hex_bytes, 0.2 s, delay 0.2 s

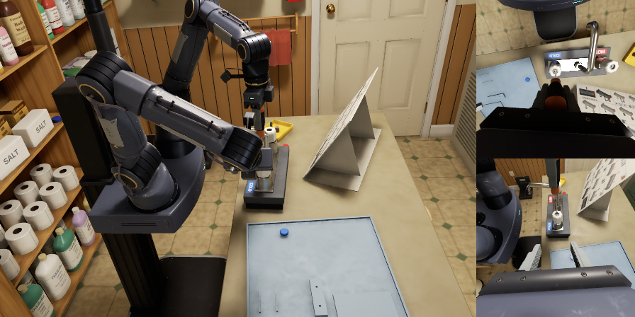R -20 587 811, 7 71 70, 100 0 -9, 58. L 7 569 1002, 0 100 0, 32 0 95, 29. Base. Camera 867, -6 57 82, 100 10 0

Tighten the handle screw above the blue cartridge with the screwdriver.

80080080080080080077E7FF7FA7FD7F6809277FFD800800800
